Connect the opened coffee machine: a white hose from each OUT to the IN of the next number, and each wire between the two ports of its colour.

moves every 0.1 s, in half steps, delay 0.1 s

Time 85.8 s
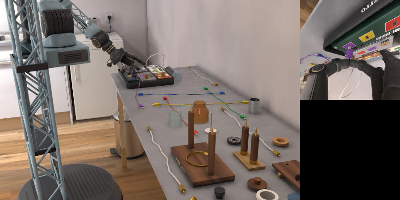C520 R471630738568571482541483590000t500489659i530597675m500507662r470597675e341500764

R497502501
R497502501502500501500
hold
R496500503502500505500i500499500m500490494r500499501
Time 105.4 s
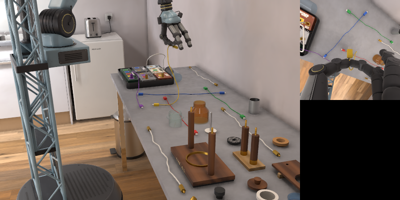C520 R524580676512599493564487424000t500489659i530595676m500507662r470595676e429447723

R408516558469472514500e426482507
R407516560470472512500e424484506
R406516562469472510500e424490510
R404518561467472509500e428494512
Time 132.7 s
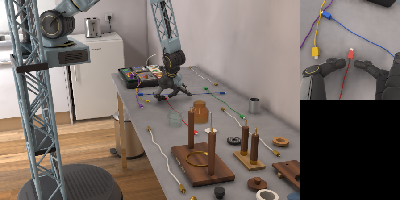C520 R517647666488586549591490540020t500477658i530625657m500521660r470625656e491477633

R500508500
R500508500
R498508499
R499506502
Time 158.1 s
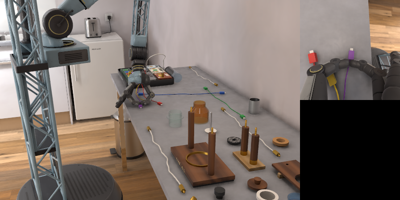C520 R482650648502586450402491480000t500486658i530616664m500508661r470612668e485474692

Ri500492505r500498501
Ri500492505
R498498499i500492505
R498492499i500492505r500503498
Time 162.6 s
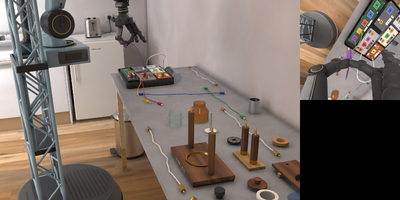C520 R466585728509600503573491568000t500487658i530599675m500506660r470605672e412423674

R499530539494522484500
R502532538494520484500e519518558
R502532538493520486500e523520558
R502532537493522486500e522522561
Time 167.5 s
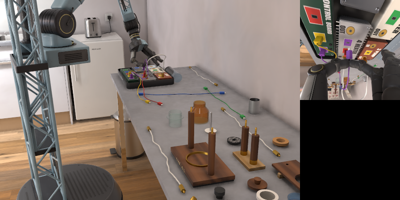C520 R488624754529588462589490544000t500488658i530599675m500506660r470605672e440461733

R503496508499428497500
R505496509498430495500e458480504
R504498506498438495500
R504498506498448495500
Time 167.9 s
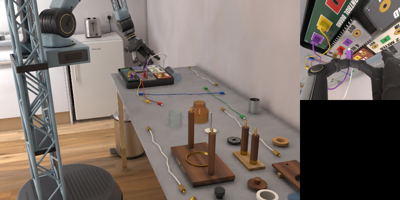C520 R490623756544588481555490583000t500488658i530599675m500506660r470605672e433455732

R503498508499452497500e458494513
R503498504499456497500
R502502501499462497500e507494490
R504504502499466497500e541494471
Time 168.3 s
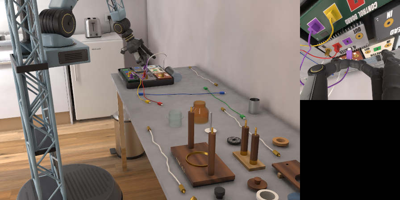C520 R490623757549587497523490597000t500488658i530599675m500506660r470605672e425453734

R505508503501466498500
R503514504501468498500e563506466
R500520504501474498500
R503518504500484500500
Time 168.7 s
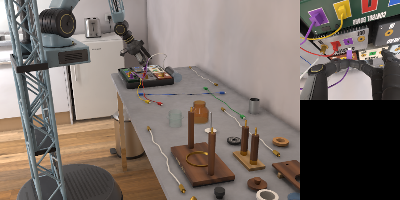C520 R490624758550586509499490600000t500488658i530599675m500506660r470605672e435453728

R501510503502490501500m500489494
Rt500505497m500493496r500502499
Rt500504498m500494497
Ri500501499r500503498
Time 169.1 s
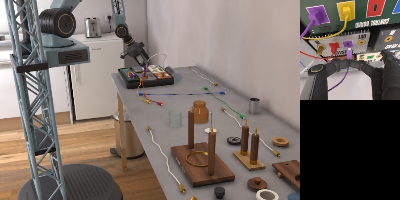C520 R490627759549586514490490599000t500487658i530599675m500506660r470606672e441455726

hold
hold
Ri500499500r500501499
Rr500501499
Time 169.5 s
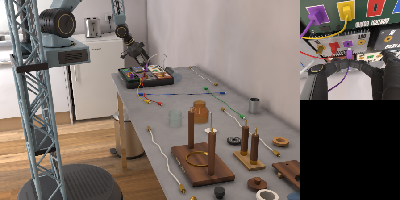C520 R490627759549586514490489599000t500487659i530600674m500506661r470608670e441455726

R497502496501500498500i500498501
R487508489504502491500i500499500r500497501
R482512487506502487500r500496502
R488512492506500492500t500505497i500499500m500493496r500495503
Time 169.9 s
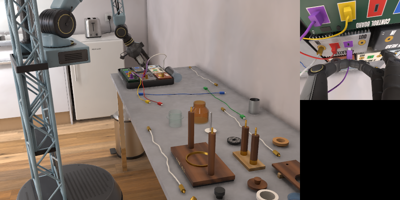C520 R490627758551585515491489599000t500487659i530598675m500506661r470608670e442456726

R499512497504500495500i500498501r500493504
R507510499t500504497i500499501m500494496r500494503
R508508502r500497501
R504506502i500501500r500498501
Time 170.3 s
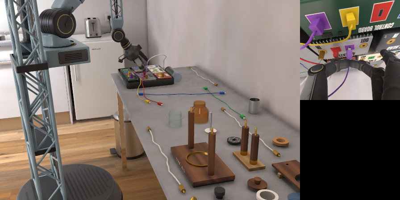C520 R489630757555582517491486599000t500487658i530596675m500506661r470600674e446459727

Rr500498501
R498504499i500501499m500494497
R498504499499500502500t500505497m500493496
R499502502499498506500t500506497i500499500m500492495r500498501
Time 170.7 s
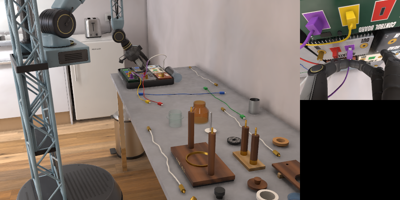C520 R489630757555582517491486599000t500487658i530597675m500506660r470598675e447460727

R499502502498498514500i500498501m500491495r500498501
R498502499498496523500t500507496m500490494r500498501
R497502501499496530500t500508496m500489493
R499502502498496532500m500488493r500498500
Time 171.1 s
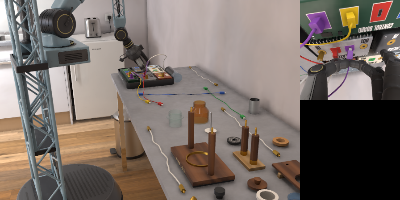C520 R489630757547587516490487599000t500487658i530596676m500506660r470596676e447457724

R499502502498496532500
R496500503498494532500i500499500
R497502501498494532500
R498502504498496532500
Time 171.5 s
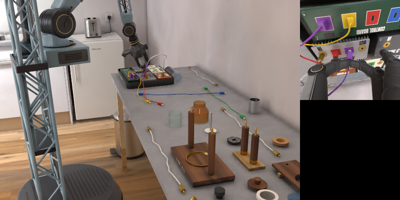C520 R488630757527595516490486599000t500488658i530595676m500506660r470594676e447454720

R499500502498496532500t500508495e497510516
R499498502498496532500m500489493
R501500498498496532500m500488493
R499500502498496532500
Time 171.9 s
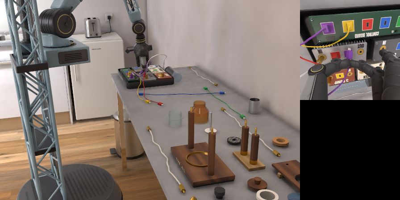C520 R487631758504599515490485598000t500488658i530594676m500506661r470594676e446456723

R500502500498494532500
R502500501498494532500
R500494500498496528500
R499476502499500515500
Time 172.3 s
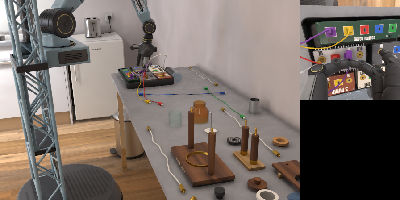C520 R487631758481597513490485598000t500488658i530594676m500506661r470594676e451461725

R499468497500508504500t500506496m500491494r500500501
R497476496499520497500t500504498m500494497
R496492498496534494500i500501500r500501500e480480495
R494498499495548491500t500505497m500493496
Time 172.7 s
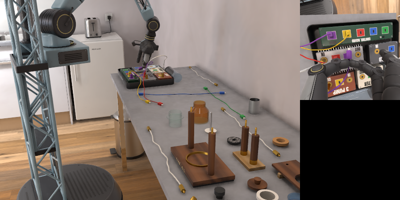C520 R486626758476596514497485599000t500488658i530594676m500506661r470595676e449459724

R493498497495556491500m500492495
R493498497494560490500t500506496m500490494
R494500499491560491500t500507496r500499500
R494500499490562493500t500508495m500488492
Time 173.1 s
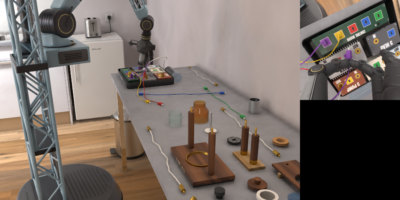C520 R485626757488598517533488594000t500488659i530595676m500506661r470595676e443456725

R494498499490562493500i500499500e443498535
R495498497490560493500
R496500498489560495500
R494500499488560497500
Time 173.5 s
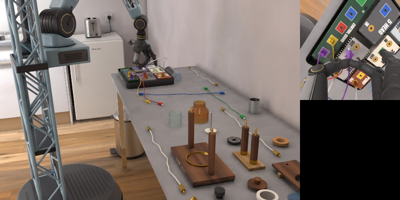C520 R484626757499599512570492571000t500488659i530594676m500506661r470594676e432455733

R493500501487560498500
R495498502487560498500e425534560
R497500501489554499500
R498500499491542500500e440540551
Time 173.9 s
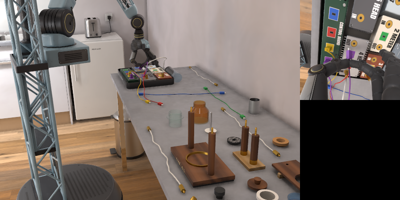C520 R483626757504600503593495536000t500488658i530594676m500506661r470594676e416460745

R498500499493528501500e446540547
R497502501496516500500e459534536
R500502500498508499500
R501500498500504500500m500489493e489510510
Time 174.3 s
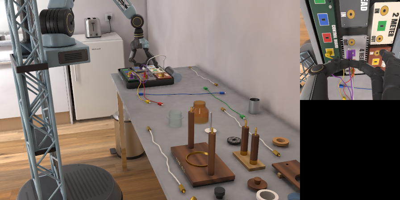C520 R483626757504600497599497514000t500488658i530594676m500506661r470594676e406468754

Rt500505497m500492495
Rt500504497m500494496
Ri500502500r500502499
Ri500502499
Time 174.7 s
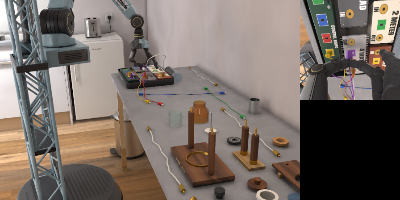C520 R483626757504600497599497512000t500488659i530594676m500506661r470594676e404469755

Ri500502499r500503499
R500500500496498498500e485514513
R502500501488496497500e445546540
R501500503481494493500i500501500e407584564
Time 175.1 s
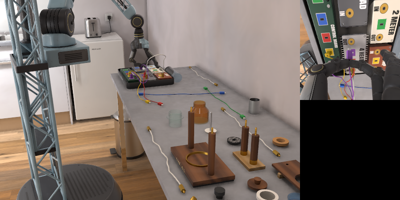C520 R483626756504600495599497513000t500488658i530597675m500506660r470598675e403470756

R498502504477492491500m500493496e389608571
R501500503478492490500t500505497i500499501m500492495r500498501e390616563
R502500501480492491500t500506497i500498501m500491495e399622554
R502500501480492491500t500507496i500498501m500490494r500498501e406626544
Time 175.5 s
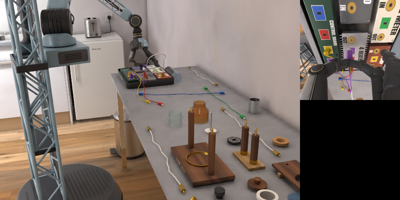C520 R484626756510598481598493518000t500488658i530597675m500506660r470597675e384489768

R501500503477492491500m500489493e415626535
R501500503477492491500t500508495i500499500m500488492e421630526
R502500501480494491500i500499500r500499500e427630518
R500502500481494489500e433636510
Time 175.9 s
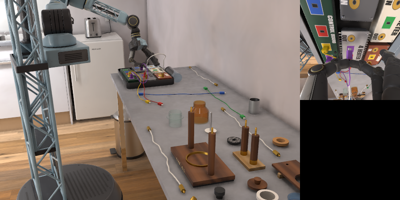C520 R484625757517593467596491525000t500488658i530595676m500506660r470596676e366514776

R502502501481494489500e441636503
R502502501480494491500m500489493
R501502498480494491500t500506496i500499500m500490494r500499500
R502502501481494489500m500491495e459642483
